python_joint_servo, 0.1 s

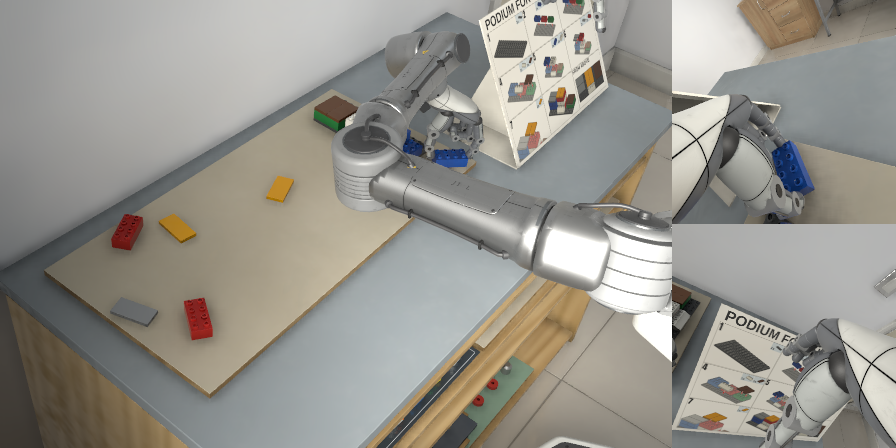R joints 83 60 -40 101 -109 100 -128, 610 -178 299, 0 0 -100, 100 0 0, 104, tips 9 -10 133, 25 112 135, 7 113 135, -11 113 131. L joints 74 40 -62 90 111 -72 -54, 627 32 36, 0 0 -100, 38 93 0, 39, tips 12 -11 134, 16 -87 135, 7 -47 78, -11 -43 69. Torso joints 575. Base. Camera -295 985 979, 60 -45 -66, -54 -84 9
right.servo_j([1.455, 1.054, -0.706, 1.762, -1.895, 1.740, -2.234])
right.gripper.move(0.104)
right.move_thumb(0.009, -0.010, 0.133)
right.move_index(0.025, 0.112, 0.135)
right.move_middle(0.007, 0.113, 0.135)
right.move_ring(-0.011, 0.113, 0.131)
left.servo_j([1.284, 0.698, -1.089, 1.562, 1.939, -1.253, -0.941])
left.gripper.move(0.039)
left.move_thumb(0.012, -0.011, 0.134)
left.move_index(0.016, -0.087, 0.135)
left.move_middle(0.007, -0.047, 0.078)
left.move_ring(-0.011, -0.043, 0.069)
torso.move(0.575)
base.move(0.000, 0.000, 0.000)

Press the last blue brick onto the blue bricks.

left.servo_j([1.288, 0.700, -1.086, 1.564, 1.942, -1.255, -0.938])
left.gripper.move(0.024)
left.move_thumb(0.013, -0.027, 0.133)
left.move_index(0.018, -0.072, 0.133)
left.move_middle(0.007, -0.047, 0.075)
left.move_ring(-0.011, -0.043, 0.066)
